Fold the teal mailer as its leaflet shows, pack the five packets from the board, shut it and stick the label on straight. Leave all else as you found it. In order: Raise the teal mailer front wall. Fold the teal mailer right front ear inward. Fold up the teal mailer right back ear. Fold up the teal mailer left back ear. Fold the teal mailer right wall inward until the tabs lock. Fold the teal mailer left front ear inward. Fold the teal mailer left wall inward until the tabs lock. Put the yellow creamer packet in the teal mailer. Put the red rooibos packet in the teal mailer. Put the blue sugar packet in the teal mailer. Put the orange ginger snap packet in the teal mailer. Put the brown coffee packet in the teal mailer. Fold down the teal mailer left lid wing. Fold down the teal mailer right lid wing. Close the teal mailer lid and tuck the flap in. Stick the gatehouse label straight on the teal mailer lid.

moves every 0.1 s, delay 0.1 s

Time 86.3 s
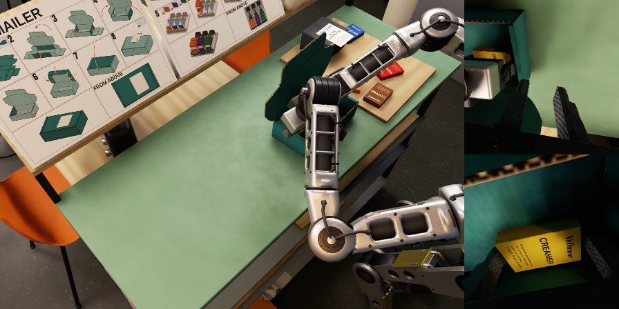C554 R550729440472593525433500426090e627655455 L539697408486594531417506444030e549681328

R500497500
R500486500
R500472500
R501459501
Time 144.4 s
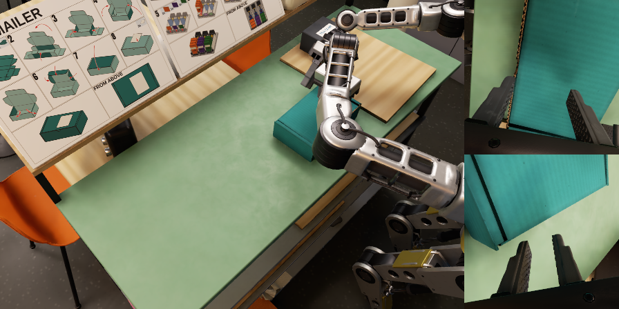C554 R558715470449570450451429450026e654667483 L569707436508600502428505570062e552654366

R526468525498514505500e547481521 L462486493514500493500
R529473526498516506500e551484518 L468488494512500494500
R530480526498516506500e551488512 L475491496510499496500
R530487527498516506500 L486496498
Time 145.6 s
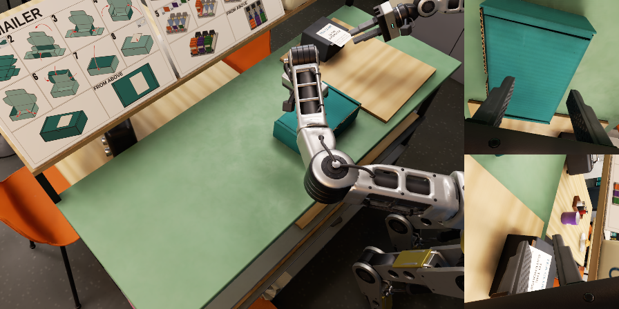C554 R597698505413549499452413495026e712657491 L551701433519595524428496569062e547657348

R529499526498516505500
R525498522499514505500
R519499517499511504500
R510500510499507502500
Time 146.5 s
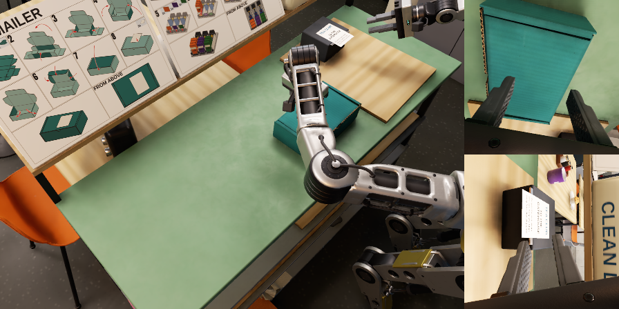C554 R610697517411540521461409509026e726658486 L551701433519595524428496569062e547657348

R497506500501500504500
R496508498501500505500
R495507497501499505500
R496507498501500505500
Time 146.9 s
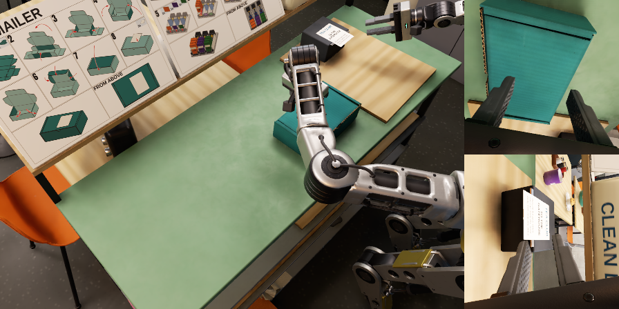C554 R609700517409536522465407508026e725660486 L551701433519595524428496569062e547657348

R496507499501500505500
R496508499501501505500
R496507499501501505500
R497507500502500505500
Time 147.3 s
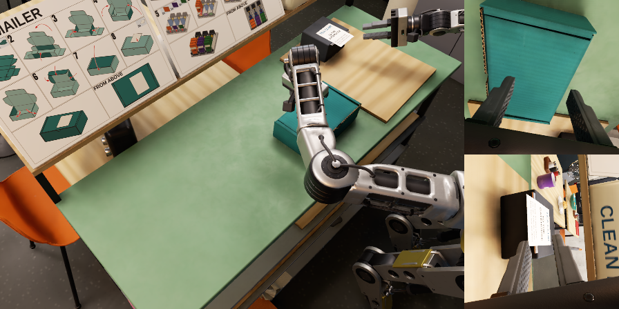C554 R607703516407529521472404506026e725668486 L551701433519595524428496569062e547657348

R497507500502500505500
R497506500501500505500
R497508500500500505500
R493508501501501505500
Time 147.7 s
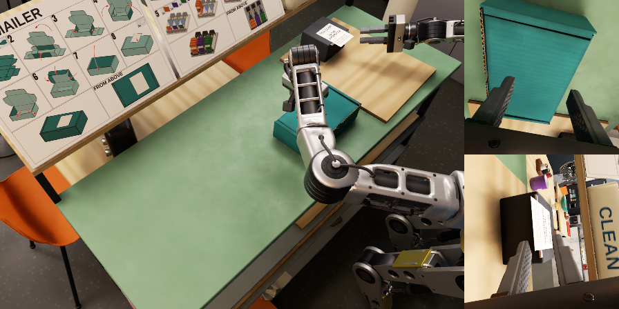C554 R605706516405521522479402505026e725678484 L551701433519595524428496569062e547657348

R487509501501501505500
R483508502501500504500
R482504504
R487502503
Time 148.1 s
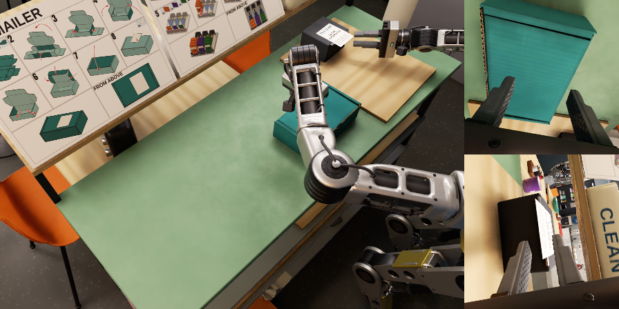C554 R600710516404514523486401503026e721688482 L551701433519595524428496569062e547657348

R494501501
hold
hold
R500500500500500500474
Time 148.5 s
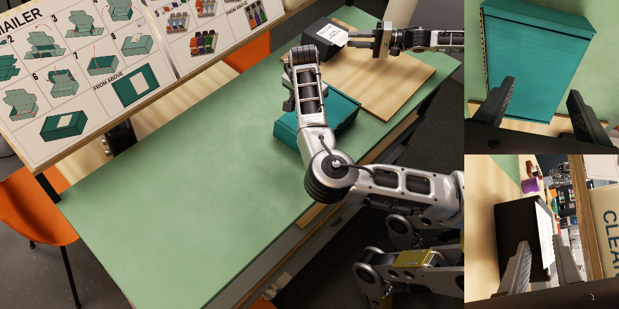C554 R597710517404514523486401503026e717689483 L551701433519595524428496569062e547657348

hold
hold
hold
hold
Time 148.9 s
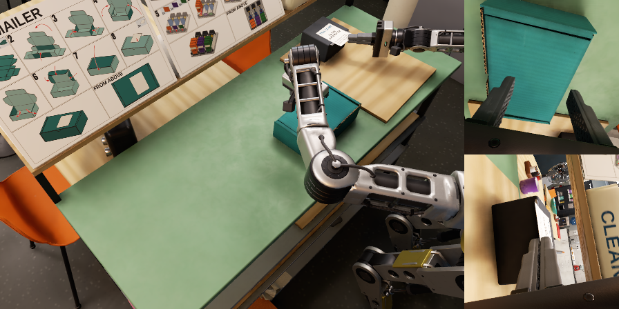C554 R597709517404513523487401503001e717689483 L551701433519595524428496569062e547657348

hold
R501503500
R504500497
R507495493
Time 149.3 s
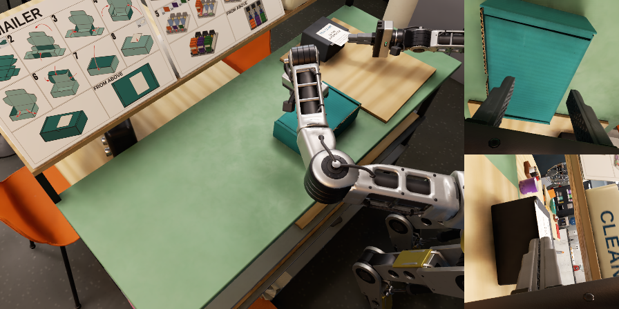C554 R597709517403513523488401503000e717690483 L551701433519595524428496569062e547657348

R508487489
R504480488500500499500
R497480480499500498500
R491482471499500497500
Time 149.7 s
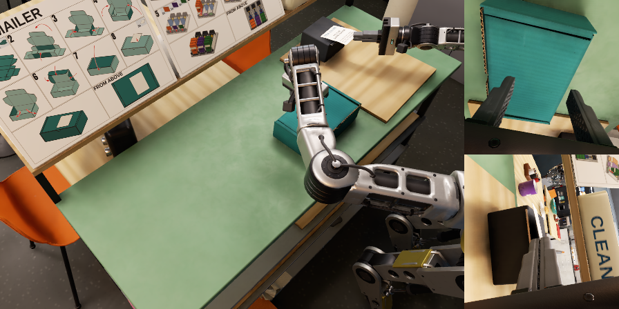C554 R599703512404515523486401503000e721688482 L551701433519595524428496569062e547657348

R488487463500500496500
R486492458499500496500
R485495455499500496500e482523494
R485496455499500496500e478522495
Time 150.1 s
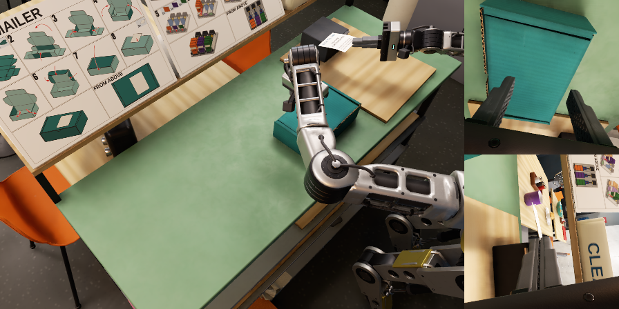C554 R593698495405520523480402505000e718695480 L551701433519595524428496569062e547657348

R485496455499500496500e474522494
R485496455499500496500e469522493
R486496455499500496500e465521492
R486496455499501496500e461519490
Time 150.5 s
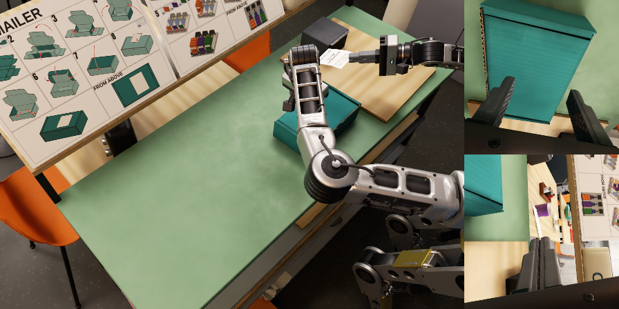C554 R587696475406527523474404506000e707705477 L551701433519595524428496569062e547657348

R485498455499501496500e459518487
R485500455499500496500e458517484
R485502455499500496500e458515481
R486505456499500496500e460513479
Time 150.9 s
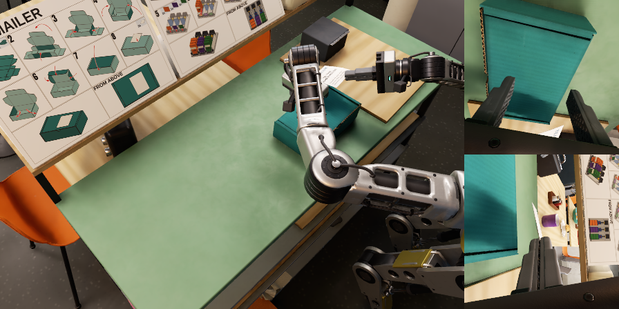C554 R580695455408533523468405508000e689713472 L551701433519595524428496569062e547657348

R488505463499500496500
R491504472499500497500
R495502484
hold
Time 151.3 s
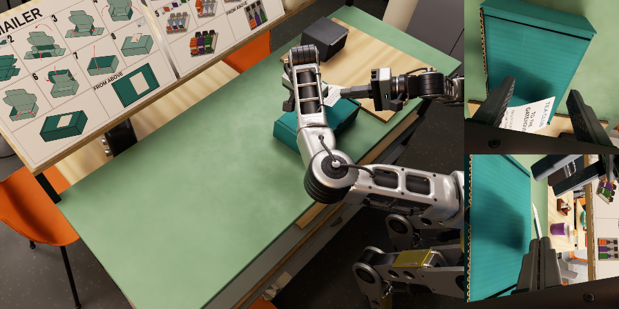C554 R575697440410537523464407509000e674718463 L551701433519595524428496569062e547657348

hold
hold
hold
hold
R500509501 L500500500500500500478
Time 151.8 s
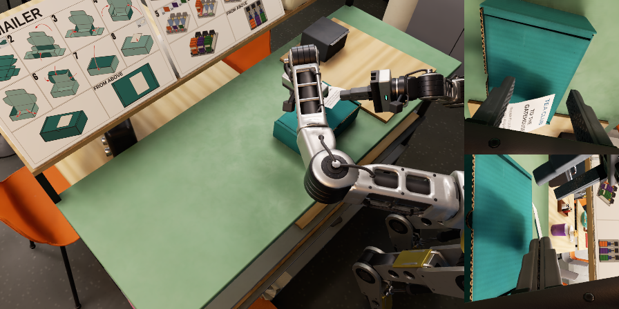C554 R575697440410537523464407509000e673718462 L551701433519595524428496569062e547657348

R500518501
R500519500
R501517499e511503500 L501501501
R501515499 L508504507
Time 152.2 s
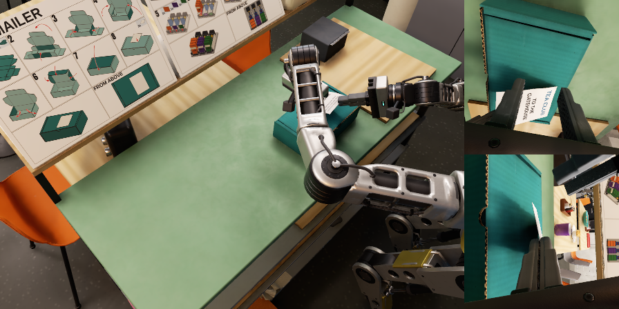C554 R575704440410537523464407509000e677720461 L551701433519595524428496569040e547657348

R502512500 L515509514
R502511500 L519511518
R502511500 L520512518
R502510500 L517514516
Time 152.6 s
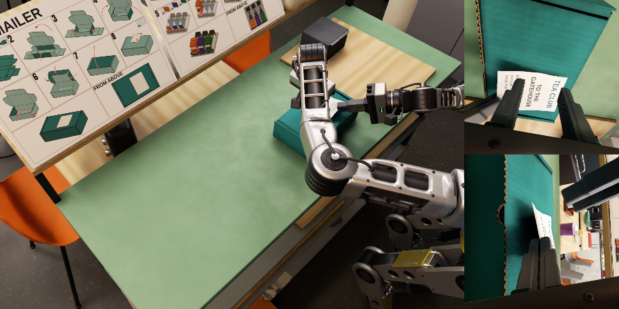C554 R576710440410537523464407509000e681721461 L558705439519595524428497569040e548659353

R502509499 L513515512
R501506499 L507515507
R501503500 L504514504
L502514502
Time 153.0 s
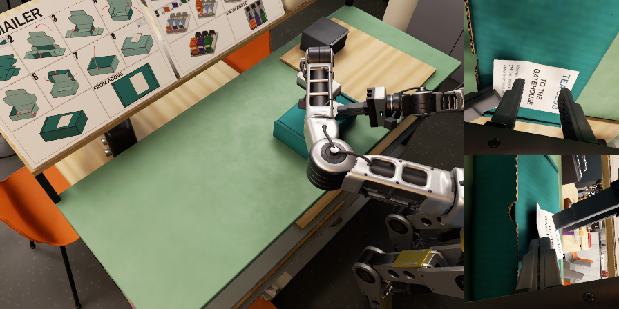C554 R577712440410536523465407509000e683722460 L563711443519595524428497569040e549662358

L501513502
L501508501
L501504501e500499499
Le500498500
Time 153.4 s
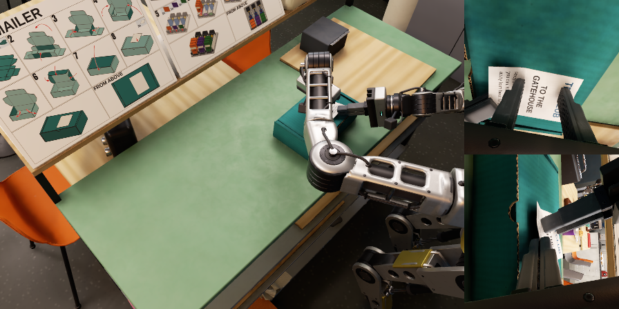C554 R577712440410536523465407509000e684722460 L563715444519595524428496569040e550664359

hold
hold
R500502500499500498514
R500502500499500498509
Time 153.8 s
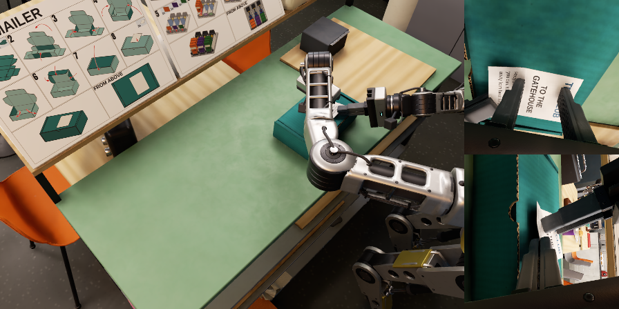C554 R577712440410536523465407509003e684722459 L563715444519595524428497569040e550663359

hold
hold
R504500499
R511497497
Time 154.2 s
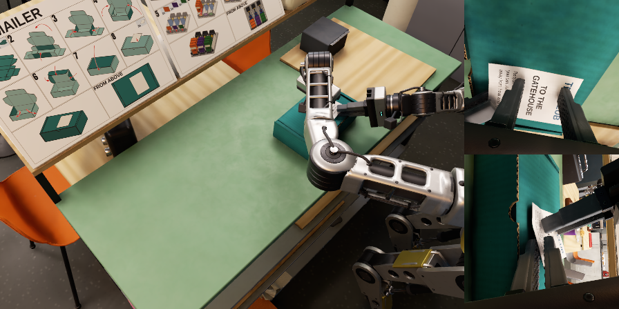C554 R577712440410537523464407509008e683722460 L563715444519595524428497569040e550663359

R516494499500499498500
R515490505499497495500e505489516
R509492513498495490500e498481525
R504495519498493486500
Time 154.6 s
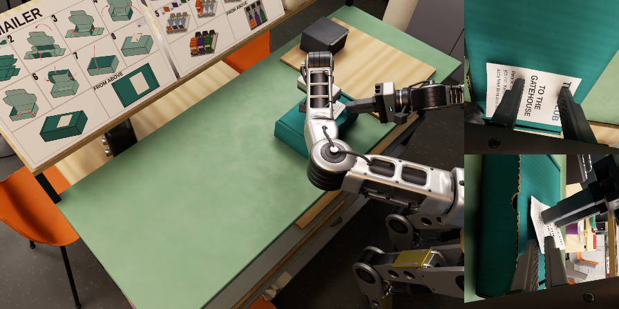C554 R583709441412543520458410509009e686720463 L564715444519595524428497569040e550663359

R501500521498492484500
R499508523497492484500 L499504500500500500500
R498514519497493487500
R499518512498495492500
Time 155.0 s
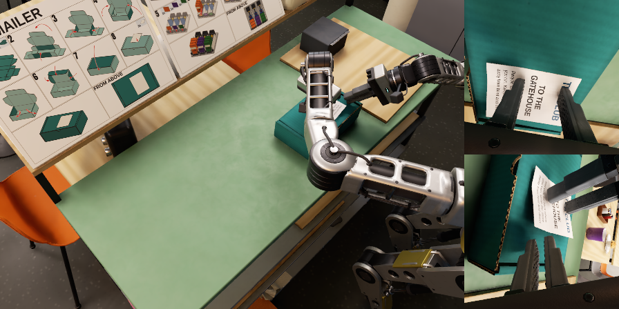C554 R583711450422562508438422506009e683711474 L564715444519595524428497569040e550663359

R499515507499498496500
R500512504500500497500
hold
hold
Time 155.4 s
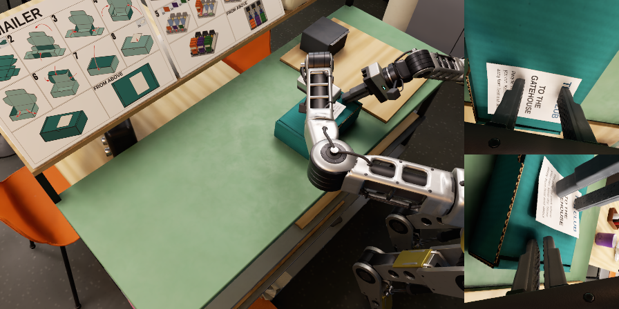C554 R583713452424565504435424505007e684709475 L564715444519595525428496569040e550663359

L501504500500501500500
L503504501
L509504507499501500500
L515504514
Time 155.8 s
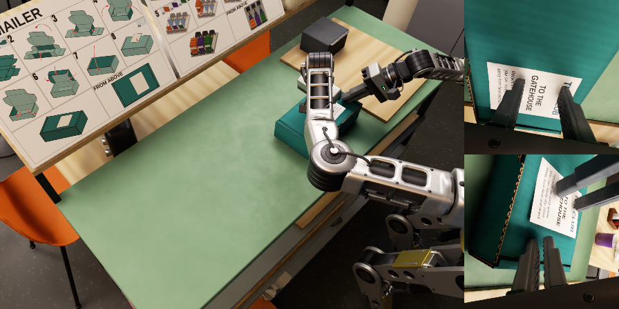C554 R583713452424565504435424504007e684709475 L564715444519595525428496570040e550663359

L519504517
L518504514
L518504504
L516504492
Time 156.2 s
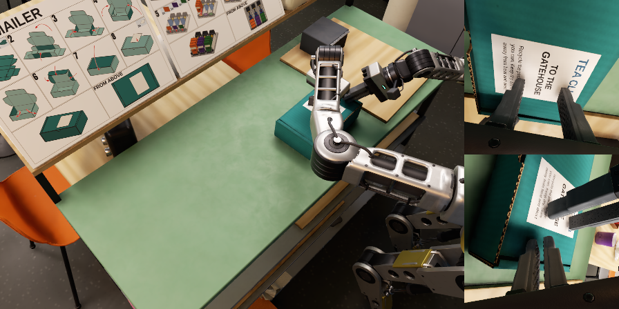C554 R583713452425565505435424504007e684709475 L571715450519595524429496570039e552663365

L507504486
L495504483
L487504482e493499480
L482504482e494498481
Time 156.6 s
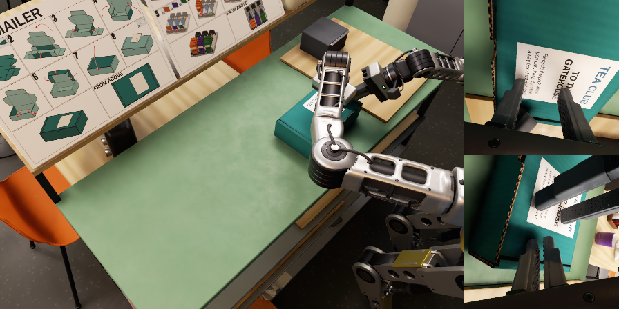C554 R583713452424565505435424504007e684709475 L574715444519595525429496570040e550664361

L480504482
L482504484
L487504489
L492504495
